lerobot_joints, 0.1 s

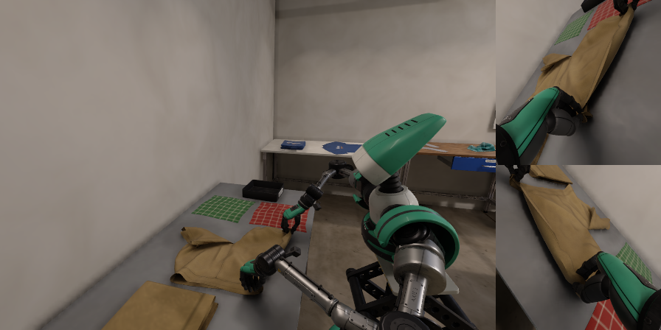R joints 99 73 -93 143 51 -67 63, 424 -151 44, 0 1 -100, 97 26 0, 0, tips 14 43 122, 19 59 125, 4 58 126, -13 52 121, -28 53 109. L joints 67 68 -55 111 86 -59 -14, 522 209 39, 1 0 -100, -64 77 -1, 0, tips 15 -50 120, 20 -62 126, 4 -48 123, -12 -50 122, -27 -52 109. Torso joints 164. Base. Camera 407 884 681, 20 -94 -29, -98 -20 -1
{"right_j1.pos": 98.7, "right_j2.pos": 73.1, "right_j3.pos": -93.1, "right_j4.pos": 143.2, "right_j5.pos": 50.7, "right_j6.pos": -66.6, "right_j7.pos": 63.3, "right_grip.pos": 0, "right_thumb_x.pos": 14.3, "right_thumb_y.pos": 43.4, "right_thumb_z.pos": 122.3, "right_index_x.pos": 19.4, "right_index_y.pos": 58.6, "right_index_z.pos": 125.4, "right_middle_x.pos": 4.0, "right_middle_y.pos": 58.3, "right_middle_z.pos": 125.8, "right_ring_x.pos": -12.6, "right_ring_y.pos": 51.8, "right_ring_z.pos": 121.3, "right_little_x.pos": -27.8, "right_little_y.pos": 53.4, "right_little_z.pos": 109.1, "left_j1.pos": 67.0, "left_j2.pos": 67.8, "left_j3.pos": -54.8, "left_j4.pos": 111.1, "left_j5.pos": 86.5, "left_j6.pos": -58.9, "left_j7.pos": -13.7, "left_grip.pos": 0, "left_thumb_x.pos": 14.6, "left_thumb_y.pos": -49.8, "left_thumb_z.pos": 120.4, "left_index_x.pos": 19.9, "left_index_y.pos": -61.6, "left_index_z.pos": 126.3, "left_middle_x.pos": 4.0, "left_middle_y.pos": -48.4, "left_middle_z.pos": 122.6, "left_ring_x.pos": -12.3, "left_ring_y.pos": -49.9, "left_ring_z.pos": 121.7, "left_little_x.pos": -27.5, "left_little_y.pos": -51.8, "left_little_z.pos": 109.0, "t1.pos": 163.8, "forward.pos": 0.0, "left.pos": 0.0, "turn_left.pos": 0.0}

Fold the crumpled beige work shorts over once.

{"right_j1.pos": 98.4, "right_j2.pos": 73.2, "right_j3.pos": -93.3, "right_j4.pos": 143.2, "right_j5.pos": 50.6, "right_j6.pos": -66.6, "right_j7.pos": 63.1, "right_grip.pos": 0, "right_thumb_x.pos": 18.8, "right_thumb_y.pos": 69.3, "right_thumb_z.pos": 108.1, "right_index_x.pos": 19.6, "right_index_y.pos": 39.5, "right_index_z.pos": 117.4, "right_middle_x.pos": 4.8, "right_middle_y.pos": 47.3, "right_middle_z.pos": 120.4, "right_ring_x.pos": -12.6, "right_ring_y.pos": 51.7, "right_ring_z.pos": 121.3, "right_little_x.pos": -27.7, "right_little_y.pos": 53.4, "right_little_z.pos": 109.1, "left_j1.pos": 66.8, "left_j2.pos": 67.9, "left_j3.pos": -54.9, "left_j4.pos": 111.0, "left_j5.pos": 86.7, "left_j6.pos": -58.9, "left_j7.pos": -14.2, "left_grip.pos": 0, "left_thumb_x.pos": 18.7, "left_thumb_y.pos": -71.0, "left_thumb_z.pos": 108.4, "left_index_x.pos": 19.8, "left_index_y.pos": -39.7, "left_index_z.pos": 117.9, "left_middle_x.pos": 4.8, "left_middle_y.pos": -45.3, "left_middle_z.pos": 121.0, "left_ring_x.pos": -12.3, "left_ring_y.pos": -49.8, "left_ring_z.pos": 121.7, "left_little_x.pos": -27.4, "left_little_y.pos": -51.8, "left_little_z.pos": 109.0, "t1.pos": 163.8, "forward.pos": -0.2, "left.pos": 0.0, "turn_left.pos": 0.0}
